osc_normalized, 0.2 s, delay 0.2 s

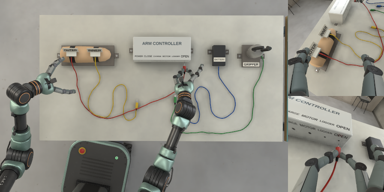R 753 -376 52, 76 11 -63, 36 -89 27, 38, tips 0 -3 142, 12 90 137, -12 15 148. L 617 134 169, 45 -52 -73, -85 -50 -17, 126, tips 0 75 145, 12 -74 147, -12 -74 147. Base. Camera 614 -224 1538, -1 0 -100, 20 -98 -1

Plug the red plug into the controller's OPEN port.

[0.006, 0.003, 0.003, 0.000, 0.000, 0.000, 0.64, 0.000, 0.000, 0.000, 0.000, 0.000, 0.000, 0.000, 0.000, 0.000, 0.000, 0.000, 0.000, 0.000, 0.000, 0.000, -1.00, 0.000, 0.000, 0.000, 0.000, 0.000, 0.000, 0.000, 0.000, 0.000, 0.000, 0.000, 0.000]
